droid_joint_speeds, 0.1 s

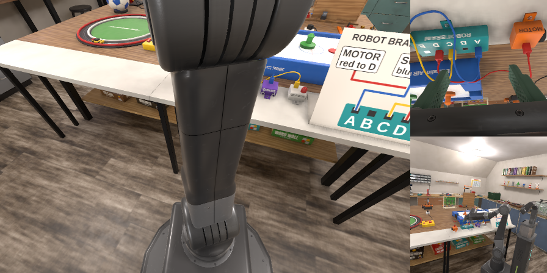R joints -18 8 98 -34 43 54, 555 19 149, 64 -19 -74, 28 96 0, 80. Torso joints 138. Base. Camera -91 3 457, 66 3 -75, 4 -100 0

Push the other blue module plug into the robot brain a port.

done
